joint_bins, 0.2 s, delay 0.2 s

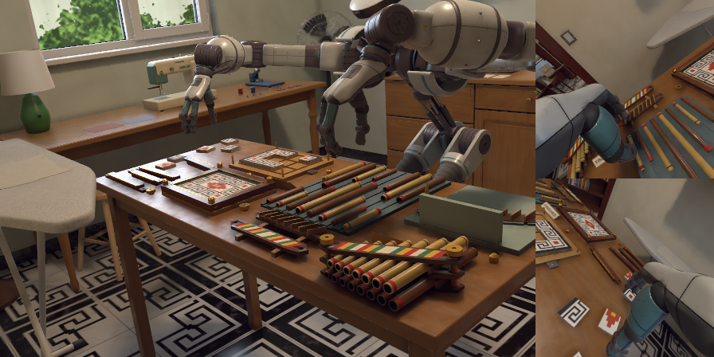R joints 138 70 -92 111 85 -60 17, 753 -316 900, 1 -1 -100, 90 44 0, 114, tips 21 -9 153, 30 125 155, 6 126 154. L joints 149 71 -97 93 83 -67 24, 816 507 977, 0 0 -100, -100 -1 0, 58, tips 22 -19 153, 30 -97 155, 6 -97 155. Torso joints 237. Base. Camera 1543 1336 1265, -50 -81 -31, -82 56 -10

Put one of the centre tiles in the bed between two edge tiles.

128 128 121 129 124 135 130 176 128 133 128 128 123 128 128 123 128 128 128 128 128 128 128 128 124 128 128 128 128 128 128 128 128 128 128 128 128 128
